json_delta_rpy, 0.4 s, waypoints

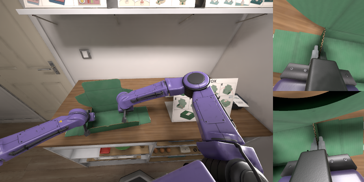R 516 -75 37, 28 -4 -96, -14 -99 0, 6. L 553 164 27, 51 -7 -86, -14 -99 -1, 7. Base. Head -18 43. Camera 126 -27 608, 70 -23 -68, -31 -95 0

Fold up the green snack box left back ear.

{"right": {"position": {"x": 1.0, "y": -1.3, "z": -6.9}, "rotation": {"roll": -0.2, "pitch": 0.8, "yaw": 0.0}, "grip": 0.00}, "left": {"position": {"x": 0.4, "y": 1.9, "z": -8.5}, "rotation": {"roll": -0.7, "pitch": -0.8, "yaw": -0.7}, "grip": 0.00}}
